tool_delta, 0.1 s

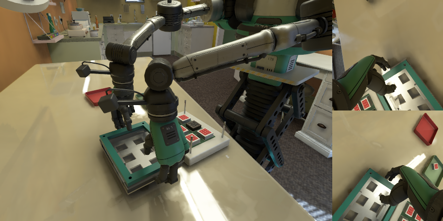R -126 318 480, 29 86 -42, -50 51 70, 54, tips 15 13 124, 24 81 125, 6 81 125, -10 40 66, -21 39 59. L -26 320 327, -27 87 42, -48 -50 72, 53, tips 15 -13 124, 24 -81 125, 6 -81 125, -10 -40 66, -21 -39 60. Base. Camera 380, 0 47 88, 100 -1 0

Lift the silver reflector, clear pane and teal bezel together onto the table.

R500500500500500500499t500500500i499499500m500500500r500500500l500500500 L499503501500500500499t500500500i500500500m500500500r500500500l500500500 B500500500
